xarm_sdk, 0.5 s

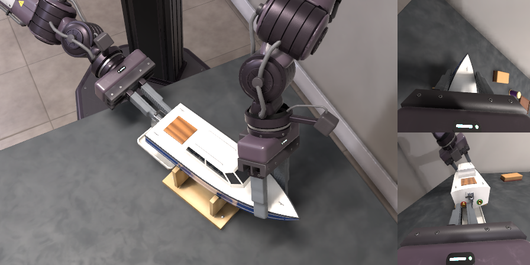R 466 266 68, 38 89 -26, 91 -41 -5, 12. L 585 497 99, 50 26 -82, 85 -35 40, 56. Camera 915 474 781, -51 -16 -85, -31 95 1
right.set_servo_cartesian([466.1, 265.5, 67.9, -169.1, -74.6, 55.3])
right.set_gripper_position(97)
left.set_servo_cartesian([585.3, 496.7, 99.0, 154.0, -23.6, 78.5])
left.set_gripper_position(433)

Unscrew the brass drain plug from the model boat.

right.set_servo_cartesian([463.3, 267.4, 70.0, -106.9, -24.9, -16.0])
left.set_servo_cartesian([585.3, 496.8, 98.8, 153.9, -23.6, 78.5])
left.set_gripper_position(383)
